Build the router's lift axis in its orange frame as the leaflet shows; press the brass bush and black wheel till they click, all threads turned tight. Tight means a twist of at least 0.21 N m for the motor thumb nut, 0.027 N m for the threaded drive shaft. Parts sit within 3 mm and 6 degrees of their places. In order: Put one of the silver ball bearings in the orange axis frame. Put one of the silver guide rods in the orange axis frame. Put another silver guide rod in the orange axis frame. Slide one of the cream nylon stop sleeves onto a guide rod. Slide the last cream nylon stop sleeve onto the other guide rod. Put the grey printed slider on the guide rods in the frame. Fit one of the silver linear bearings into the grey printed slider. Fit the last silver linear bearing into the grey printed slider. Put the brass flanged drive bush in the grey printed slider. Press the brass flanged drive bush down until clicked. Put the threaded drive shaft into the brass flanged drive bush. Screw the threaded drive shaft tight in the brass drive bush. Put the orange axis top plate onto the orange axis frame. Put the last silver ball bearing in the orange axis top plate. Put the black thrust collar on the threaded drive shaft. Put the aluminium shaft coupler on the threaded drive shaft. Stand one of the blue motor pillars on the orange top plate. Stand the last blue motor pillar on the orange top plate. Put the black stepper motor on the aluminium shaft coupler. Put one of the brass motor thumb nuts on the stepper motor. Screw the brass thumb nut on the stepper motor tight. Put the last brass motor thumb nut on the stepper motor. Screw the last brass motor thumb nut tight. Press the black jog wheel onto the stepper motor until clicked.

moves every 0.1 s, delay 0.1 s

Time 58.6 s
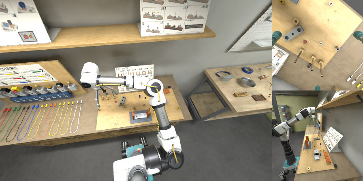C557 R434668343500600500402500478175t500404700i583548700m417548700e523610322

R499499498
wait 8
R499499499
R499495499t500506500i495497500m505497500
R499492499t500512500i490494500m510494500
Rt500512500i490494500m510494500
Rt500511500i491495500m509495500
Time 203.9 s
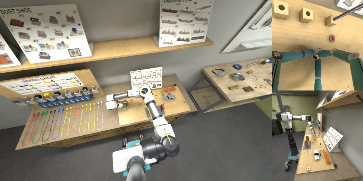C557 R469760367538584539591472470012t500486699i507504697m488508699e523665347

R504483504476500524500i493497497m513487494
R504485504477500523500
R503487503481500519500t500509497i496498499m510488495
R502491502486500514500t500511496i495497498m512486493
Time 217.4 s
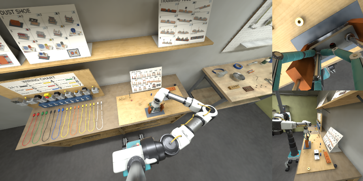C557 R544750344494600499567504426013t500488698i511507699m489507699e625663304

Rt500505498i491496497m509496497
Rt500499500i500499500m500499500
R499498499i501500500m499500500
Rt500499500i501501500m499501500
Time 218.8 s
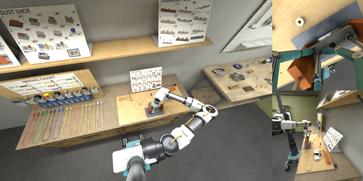C557 R544748344494600499567503426026t500481700i517510699m484510699e626663304

R499439500
R498434501
R497434507500501500500
R495436515500503499500
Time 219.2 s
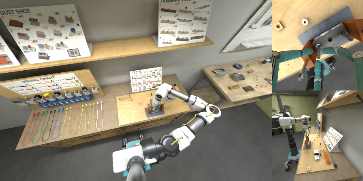C557 R544730345494600500567504426027t500480700i517510699m483510699e626658304

R491449530500509498500
R486468547499518496500
R482493552499523495500
R482516542499522495500
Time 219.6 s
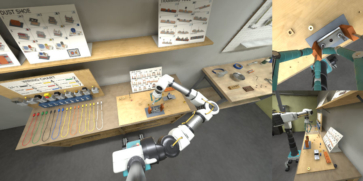C557 R541712354495600500560503420027t500480700i517510699m483510699e621653312

R485534526500516496500e483507520
R491547511e493512508
R495555504e500514501
R498560500e501519499
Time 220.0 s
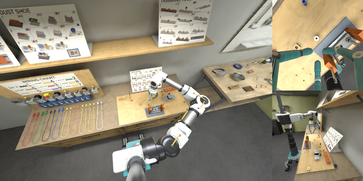C557 R537721365500600499542499409027t500480700i517510699m483510699e613655321

R498560499
R499557499
R499548498
R499536498
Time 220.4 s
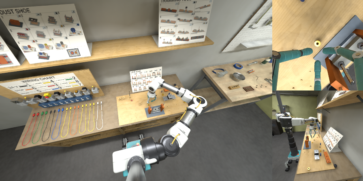C557 R537741366500600499541499409027t500480700i517510699m483510699e612661321

R499523498
hold
hold
hold
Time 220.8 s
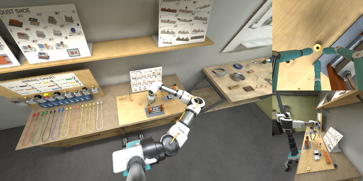C557 R537751366500600500541499409027t500480700i517510699m483510699e612665321

hold
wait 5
R499498499500507500500t500494500i505503500m495503500
R499498499500515500500
R499498499500523500500
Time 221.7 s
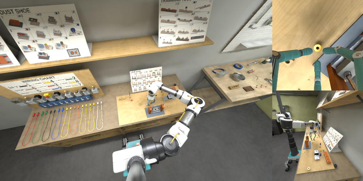C557 R536751366500600500540500408030t500479700i519510699m482511699e612665321

R499499499501527500500
R500499499501525500500
R500499498500519500500
R499499499500511500500
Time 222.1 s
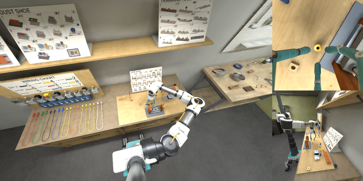C557 R536751366500600500513500401038t500474700i522513699m478513699e612665321

R499499499
hold
hold
hold
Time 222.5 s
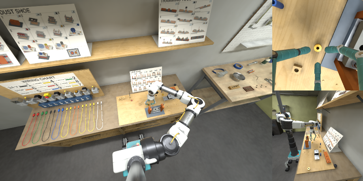C557 R536751366500600500503500400038t500474700i522513699m478513699e612665321

R499508499
R499517499e498503501
R499526498
R499528499
R499526498
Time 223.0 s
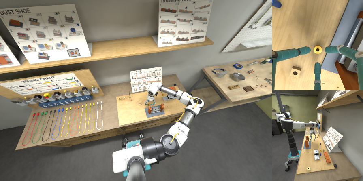C557 R537756366500600500503500400038t500474700i522513699m478513699e611666322

R499520498
R499511499
hold
hold
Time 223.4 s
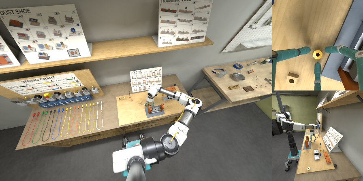C557 R536764366500600500503500400038t500474700i522513699m478513699e611669322

hold
R499499499t500503500i498499500m502499500
Rt500509500i493496500m507496500
Rt500501500i498499500m502499500
Rt500505498i493496498m507496498
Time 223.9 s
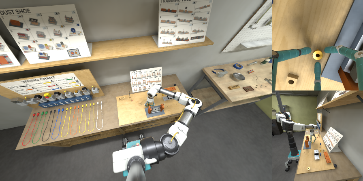C557 R536765366500600500503500400032t500479700i520511699m481511699e611669322

Rt500503500i498499500m502499500
Ri497498501m503498501
Rt500503501i498499501m502499501
Rt500501499m502499499
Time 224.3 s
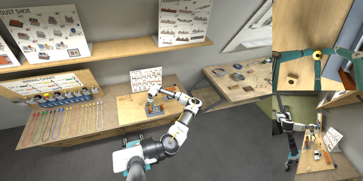C557 R536765366500600500503500400023t500483699i516509699m485509699e611669322

Rt500505498i493496497m506496497
Rt500509497i489494496m510494496
R500497499i488494495m511494496
R500488499i490494496
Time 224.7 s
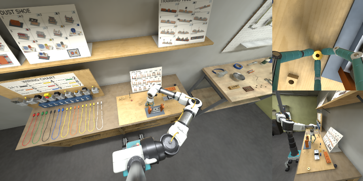C557 R536765366500600500503500400019t500484699i514508699m487508699e611669322

R502477499500499500500i490493496
R507465498500492500500
R514457496500483500500
R523455495500472499500
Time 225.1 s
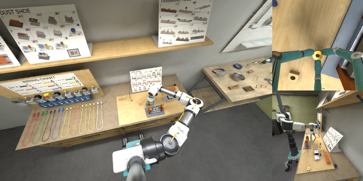C557 R537759366500600500506500400018t500485699i514508699m487508699e612667321

R528457492500463500500
R528459487500457500500
R525460480500455500500t500509497m510493496
R519458472500454499500t500510496i488492495m512491495
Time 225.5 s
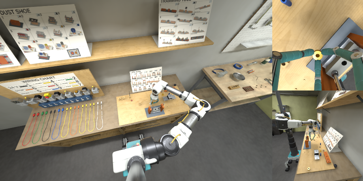C557 R546745364500600500542501409018t500485699i514508699m487508699e619662314

R514460466499455499500t500512496i486491494m514490494
R509468466499455499500i485490494
R507481469499458500500e515493477
R505500474500469500500
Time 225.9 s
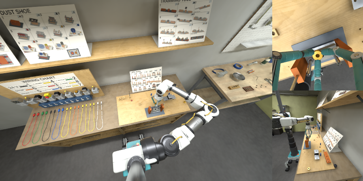C557 R552732354500600500582500443018t500485698i513508699m487508698e625659305

R503517479500482500500
R501524485499492500500t500510497i488491495m512492495
R500522492t500508498i491493497m509493497
R499513497
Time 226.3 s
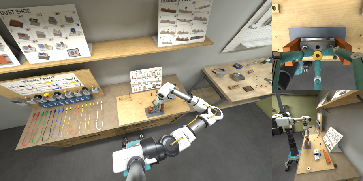C557 R553735347500600500595500468018t500485698i514508699m487508698e628659300

hold
hold
hold
R500509498
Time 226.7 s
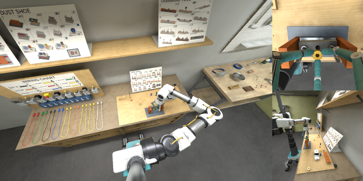C557 R553738347500600500595500469018t500484699i514508699m487508699e628659300

R500518498501500501500
R501522498
R500518498500500502500
R500512498
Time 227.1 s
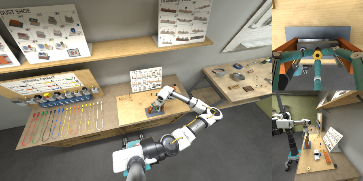C557 R554744346499600500595501469018t500484699i514508699m487507699e628660299

R499509499
R499508499501500500500
R499508499
R499506499
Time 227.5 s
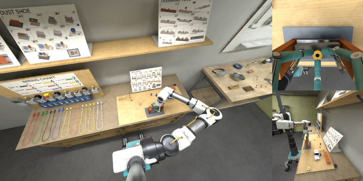C557 R554748347498600500595502469018t500484699i514508699m487507699e629661299

hold
hold
hold
hold
Rt500504499i495496498m504496499
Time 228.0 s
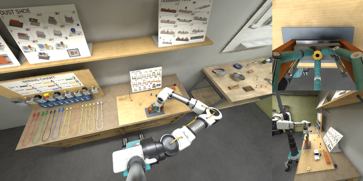C557 R554749347498600500595502469018t500484699i514508699m487507699e629662299

R499498498t500499500i500500501m500500501
Ri501501500m499501500
Rt500499500i501501500
Rt500498500i502501499m498501499
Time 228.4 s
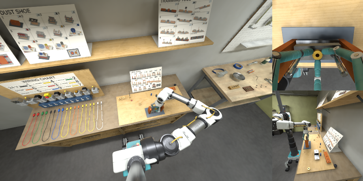C557 R554749346498600500595502469022t500483699i515509700m486508699e629662299

Rt500497500i502501500
Ri502501500m497502500
Ri502501500m497502500
R499496499t500499500
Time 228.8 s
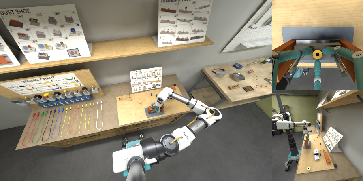C557 R554749346498600500595502469027t500480699i517510699m483510699e629662299

R498491500
R498489500
hold
hold
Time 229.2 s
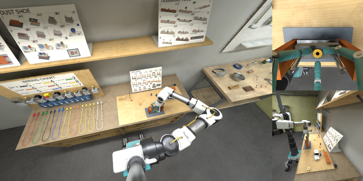C557 R553747347498600501595502469030t500479699i519511699m482511699e629661299

R499498498
Rm499500501
hold
Rt500502500i498499500m501499500
Rt500507501i493496501m507496500
Rt500511501i490495501m511494500
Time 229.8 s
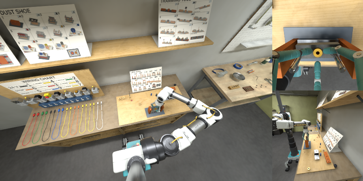C557 R553747347498600500595502469028t500480699i517510699m482511699e629661299

Rt500501500i498499500m502499500
Rt500509497i489494496m511494496
Rt500504500i497498500m503499500
Rt500506498i493496497m507496497
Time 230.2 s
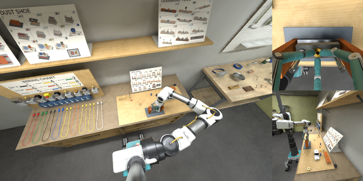C557 R553747347498600500595502469004t500491698i507504698m493504698e629661299

Rt500514495i482490492m517490493
R499499499t500499501i502501501m499500501
R499501499
R499504499
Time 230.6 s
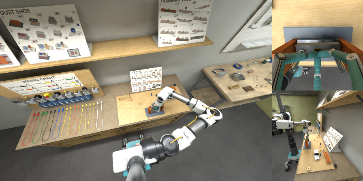C557 R553747347498600500595502469001t500493699i506503698m494503698e629661299

R499507499
R499509499
R499509499
R500511499
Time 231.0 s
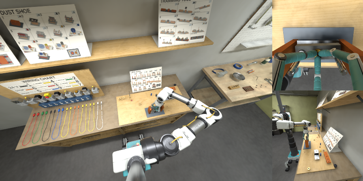C557 R553748347498600501595502469004t500492699i507505699m493504699e629662300

R500512499m499500501
R500512499t500500501
Rt500505498i494495498m506496498
Rt500511495i486491494m514491494
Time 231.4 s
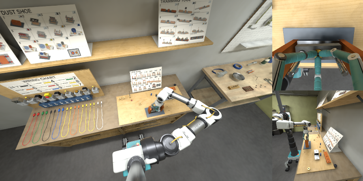C557 R553749348498600501595503469004t500493699i507506698m493505698e629662301

R501506499t500515494i481488492m519488492
R502499498t500519493i478486489m522487489
R502498498t500522491i473484486m527484486
hold
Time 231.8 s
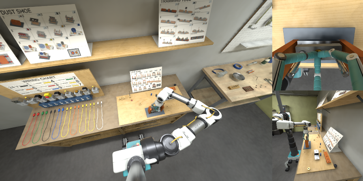C557 R554749347498600501595502469000t500495697i504502697m496502697e629662300

Rt500519492i476486488m524486488
Rt500517493i479487489m522487489
Rt500516494i481489490m520489490
Rt500514494i482490491m518490491
R499492500t500512496i485491493m515491493
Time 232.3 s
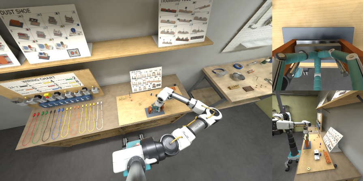C557 R554749347498600500595502469000t500495697i504502697m496502697e629662299

R498481503t500502499i496497498m505497498
R494471516500498500500t500490501i508504501m492504501
R489467535500494500500t500486502i512507502m488507502e486492524
R477469551500490499500t500489502
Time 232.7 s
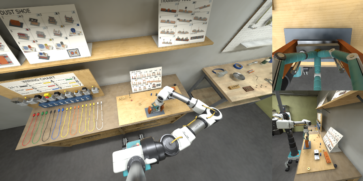C557 R553744349498600501595502469001t500492698i506503697m494503697e628661300

R460474556500487499500
R444478551500487499500
R433480543500488499500
R427481536501489499500
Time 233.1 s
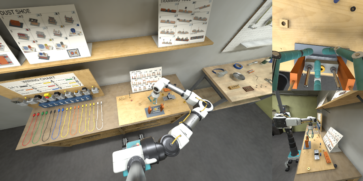C557 R542735366498600500598502482024t500481699i516509699m484509699e616659316

R423482532501489500500e439494550
R422482529501489500500e436490545
R422482529501489500500e433491540
R423483528501489500500e431493535
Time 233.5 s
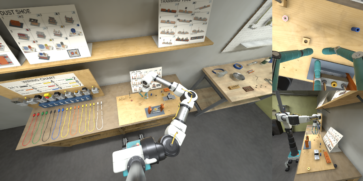C557 R518730378499600499600501495024t500481699i516509699m484509699e595658335

R424483529501489500500
R428484527501489500500
R435485523501490500500
R448487518502492500500
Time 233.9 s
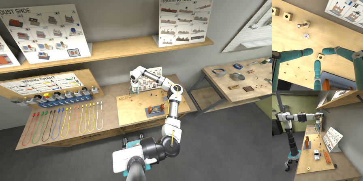C557 R493724387500600499600500508024t500481699i516509699m484509699e571654346

R463490513502494500500
R477494508
hold
hold
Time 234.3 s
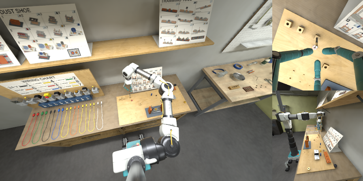C557 R479721393500600500599500516024t500481699i516509699m484509699e556652349

hold
hold
R499508498
R500518498
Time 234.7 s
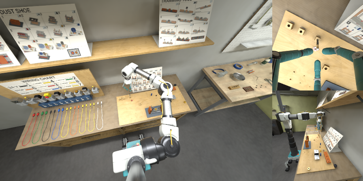C557 R478721393500600500599500516024t500481699i516509699m484509699e555652349

R500527498
R500530499
R500531498
R499532498
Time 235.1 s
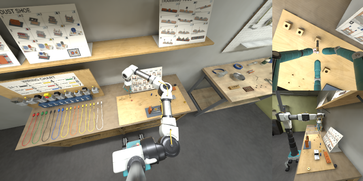C557 R478728393500600500599500516024t500481699i516509699m484509699e556656349

R499532498
R499531498
R499526499
R499521498
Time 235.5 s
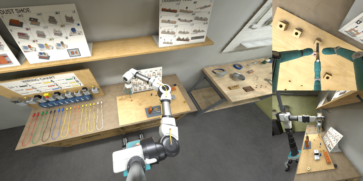C557 R478739393500600500599500516024t500481699i516509699m484509699e555662349

R499512499
hold
hold
hold
